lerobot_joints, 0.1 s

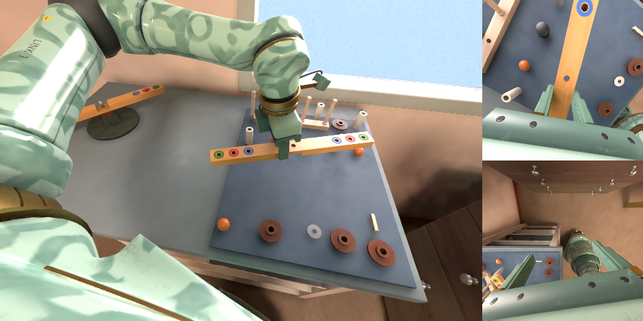R joints 152 73 -112 116 -117 137 -131, 390 -362 257, 0 1 -100, -84 -54 0, 110. L joints 114 38 -99 116 -114 89 1, 470 105 106, 12 -15 -98, -78 -63 0, 34. Torso joints 246. Base. Head 30 52. Camera 171 37 433, 53 31 -79, 50 -87 0
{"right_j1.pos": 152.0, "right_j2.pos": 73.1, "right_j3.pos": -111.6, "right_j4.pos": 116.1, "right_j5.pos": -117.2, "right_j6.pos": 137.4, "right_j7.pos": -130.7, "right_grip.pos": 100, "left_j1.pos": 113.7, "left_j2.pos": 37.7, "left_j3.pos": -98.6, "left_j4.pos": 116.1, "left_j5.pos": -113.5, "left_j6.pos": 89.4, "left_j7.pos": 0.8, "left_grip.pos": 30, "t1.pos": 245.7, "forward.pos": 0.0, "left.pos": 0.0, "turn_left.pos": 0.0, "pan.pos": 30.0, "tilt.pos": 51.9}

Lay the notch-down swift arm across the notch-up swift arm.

{"right_j1.pos": 152.1, "right_j2.pos": 73.2, "right_j3.pos": -111.6, "right_j4.pos": 116.1, "right_j5.pos": -117.2, "right_j6.pos": 137.5, "right_j7.pos": -130.7, "right_grip.pos": 100, "left_j1.pos": 116.0, "left_j2.pos": 44.9, "left_j3.pos": -98.7, "left_j4.pos": 120.1, "left_j5.pos": -114.2, "left_j6.pos": 92.7, "left_j7.pos": 5.8, "left_grip.pos": 19, "t1.pos": 245.8, "forward.pos": -0.1, "left.pos": 0.0, "turn_left.pos": 0.0, "pan.pos": 30.0, "tilt.pos": 51.9}
